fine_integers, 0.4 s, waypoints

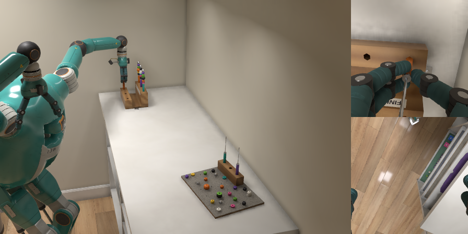R 278 -284 1166, -1 0 -100, 47 88 0, 126, tips 0 -75 146, 12 74 147, -12 74 147. L 143 789 914, 3 -6 -100, -50 86 -6, 0, tips 0 9 145, 12 -6 146, -12 -6 146. Base. Camera 1066 -1375 1772, -24 87 -43, 96 27 0
27831,-28404,116615,-7613,-30411,17,12610,0,-7489,14558,1152,7365,14673,-1152,7365,14673,14333,78908,91406,-8157,30204,-994,0,0,927,14487,1152,-613,14606,-1151,-623,14610,0,0,0

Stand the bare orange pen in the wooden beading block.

27788,-28410,116583,-7661,-30424,50,12610,0,-7487,14560,1152,7360,14675,-1151,7360,14675,14310,78922,89651,-8148,30102,-1018,0,0,202,14189,1151,-40,14342,-1152,-49,14344,-22,31,0
